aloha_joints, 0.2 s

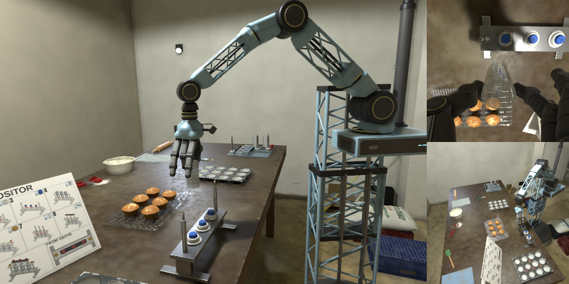R joints 88 43 6 86 -5 52 -55, 146 -753 273, 0 0 -100, 91 -42 0, 43, tips 0 -33 175, 30 95 176, 0 33 177, -30 95 176. Torso joints 721. Base. Camera 1173 -726 566, -98 5 -20, 6 100 -3
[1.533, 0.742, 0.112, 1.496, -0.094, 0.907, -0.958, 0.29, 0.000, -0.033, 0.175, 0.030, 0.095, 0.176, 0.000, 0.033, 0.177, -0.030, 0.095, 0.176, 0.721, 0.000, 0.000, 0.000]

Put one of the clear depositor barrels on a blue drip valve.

[1.538, 0.742, 0.114, 1.495, -0.092, 0.908, -0.962, 0.19, 0.000, -0.012, 0.168, 0.030, 0.095, 0.177, 0.000, -0.002, 0.165, -0.030, 0.095, 0.176, 0.721, 0.019, 0.000, 0.024]
